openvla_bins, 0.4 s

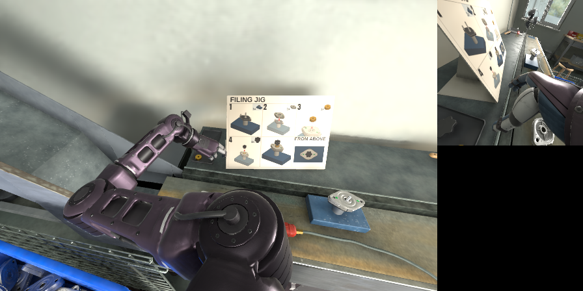R -22 23 659, 13 40 91, 95 20 -23, 73, tips 13 -3 104, 20 82 105, 6 82 105, -9 34 56, -18 33 50. Base. Head -72 42. Camera 578, 0 -74 -67

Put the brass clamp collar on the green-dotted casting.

84 121 162 113 101 107 229 128 128 128 128 128 128 128 128 128 128 128 128 128 128 128 128 128 128 128 128
